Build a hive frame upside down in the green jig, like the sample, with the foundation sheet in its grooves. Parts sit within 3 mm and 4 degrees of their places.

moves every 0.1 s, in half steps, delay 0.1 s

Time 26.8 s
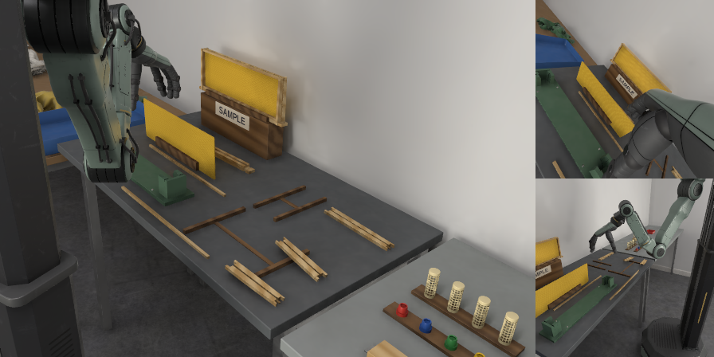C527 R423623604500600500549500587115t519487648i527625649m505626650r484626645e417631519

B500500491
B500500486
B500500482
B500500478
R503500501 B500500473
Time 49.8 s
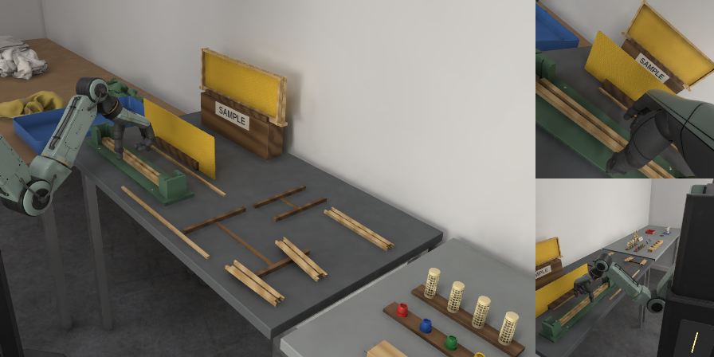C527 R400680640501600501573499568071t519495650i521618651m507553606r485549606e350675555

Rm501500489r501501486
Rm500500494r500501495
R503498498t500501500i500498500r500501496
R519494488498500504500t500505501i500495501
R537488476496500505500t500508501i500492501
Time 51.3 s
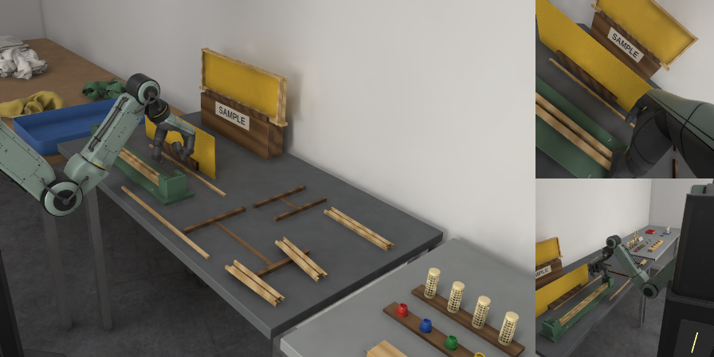C527 R440672605491599494571510570033t521521634i521593638m508552590r486548580e376669545

R563500414501498502500t501503496i501496495
R562502413t501506496i500499501m500500499
R558504411502500499500t500500499i501499498m501500500
R556504409503500500500t499499502i500500499m501500500
R556504409t500503501i501494497m500500498r500500498
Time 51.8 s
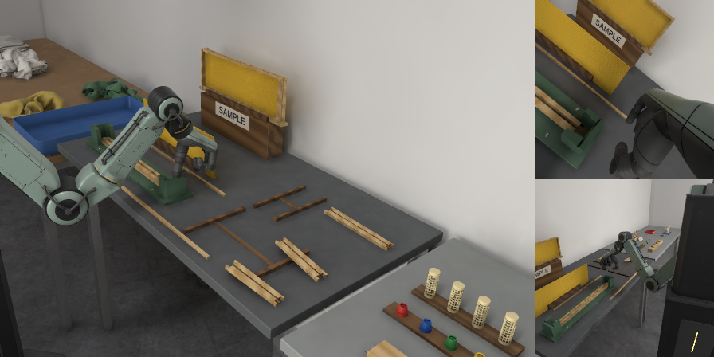C527 R457673580490599496570510571027t522525628i522589631m508552589r486548580e384668533

R555506410502498499500t500499500i500499500m499500500r501500500
R554508409503498500500t500503498i500497499
R552508407t500499499i500502501r500500501
R551508406502500499500
R550508407503500498500
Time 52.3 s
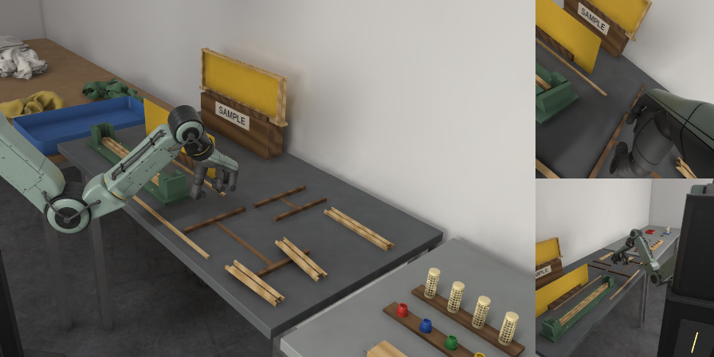C527 R472675555489599498569509572025t522526628i522586630m508552589r487548580e392665521

R550508407503500498500
R550510407503498500500
R551510406503498500500
R548510405503500498500
R546512405503500498500
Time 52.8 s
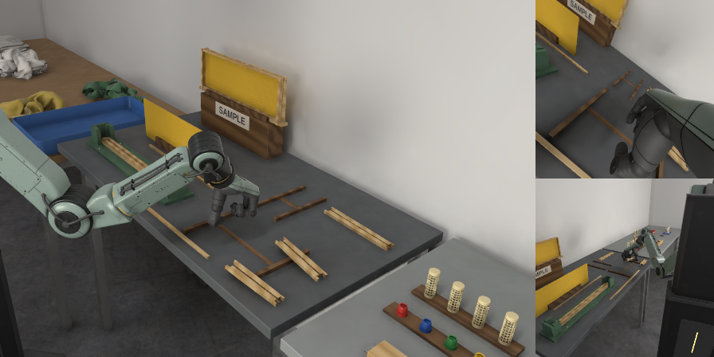C527 R486678528489599502568506573026t522525628i522587630m508552589r487548580e400658507

R547512404503500498500
R547512406505500496500
R545514408505500496500
R542516413503498498500
R538516421506498498500
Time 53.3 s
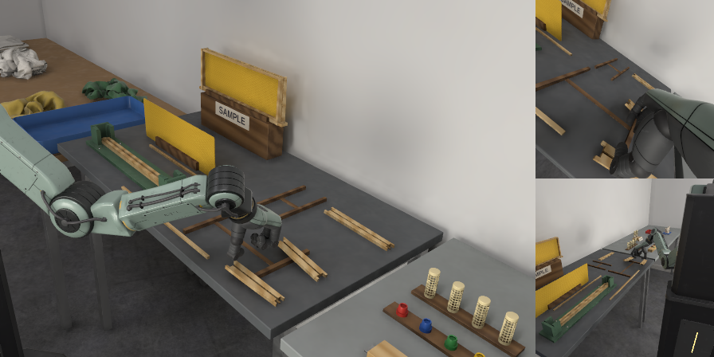C527 R499681502491599507567501574026t522525628i522587630m508552589r487548580e409645493

R528522441
R516528468
R506522488500500497500
hold
hold
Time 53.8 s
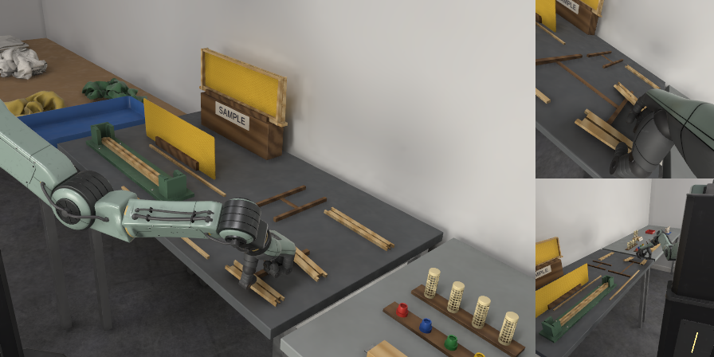C527 R505687491492599510567498574026t522525628i522587630m508552589r487548580e412639487

R496512501
R493524498
R496530498
R497528500
R498520501
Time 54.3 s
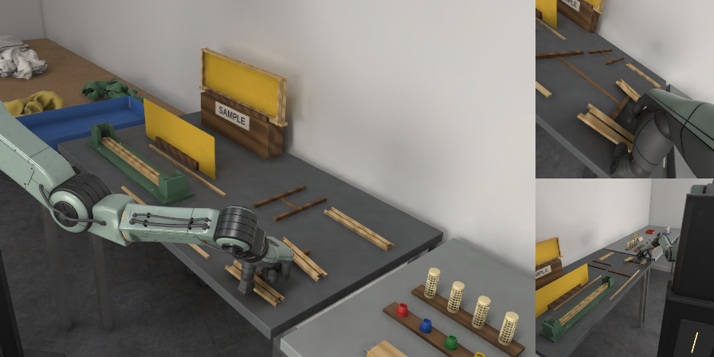C527 R504692491492599510567498574026t522525628i522587630m508552589r487548580e410641487

R500510500
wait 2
R500500500
hold
Rt500501500i500498500
R500500500t500505500i500495500
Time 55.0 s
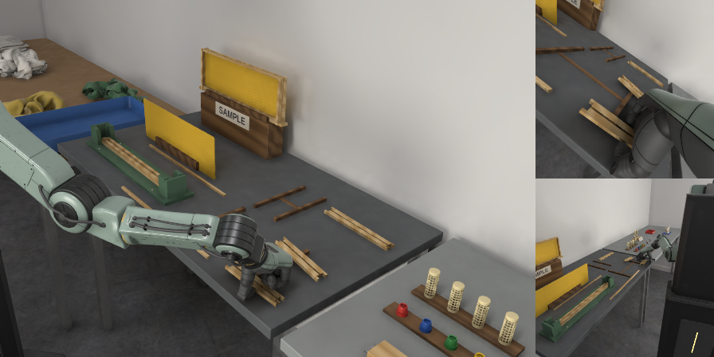C527 R504694491492599510567498574026t522525628i522587630m508552589r487548580e410641487

R500502500
Ri500495500
Rt500502500i500495500
Rt500502500i500495500
Rt500502500i500495500
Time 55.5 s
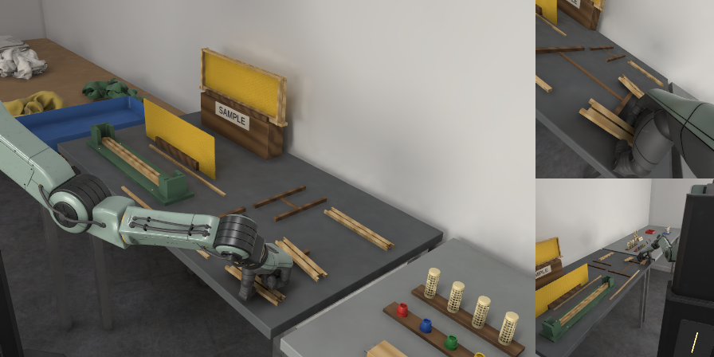C527 R504695491492599510567498574016t522531629i523580631m508552589r487548580e410641487

Rt500499500i500499500
Rt501504498i501495497m500500499r500500499
Rt501510496i502489494m501500496r500500496
R500496500t502516495i503485493
R500480500t501514495m500500496r500500496
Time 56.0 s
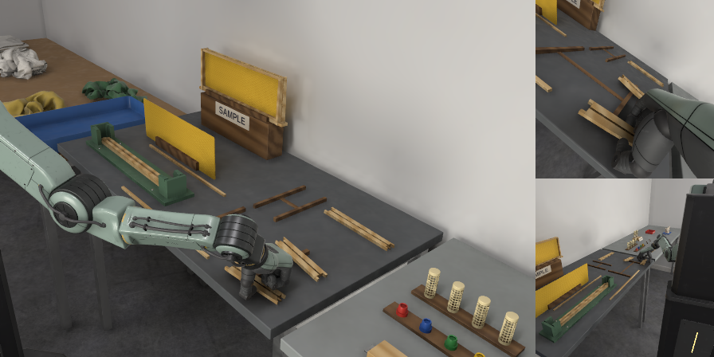C527 R504694491492599510567498574013t522533628i524577629m508552586r487549577e410641487

R500462500t501515495i502485494m500500496r500500497
R500454500i502485494m500500496r500500497
R498456501m500500496r500501497
R500474500i503484493m500500496r500501497
R500492500
